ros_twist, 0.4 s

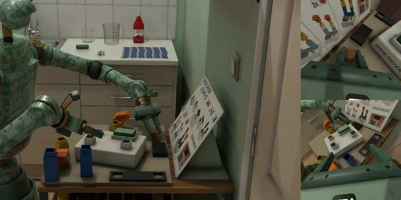R 501 -306 205, 41 71 -57, 86 -50 0, 110. L 691 56 52, 45 -62 -64, -80 -60 0, 31. Base. Camera 868 -1567 794, -11 93 -35, 99 13 2

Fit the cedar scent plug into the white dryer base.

right_twist: {linear: {x: 0.000, y: 0.000, z: 0.000}, angular: {x: 0.00, y: 0.00, z: 0.00}}
right_gripper: {position: 0.110}
left_twist: {linear: {x: 0.000, y: 0.000, z: 0.048}, angular: {x: 0.00, y: 0.00, z: 0.00}}
left_gripper: {position: 0.021}
cmd_vel: {linear: {x: 0.000, y: 0.000}, angular: {z: 0.000}}
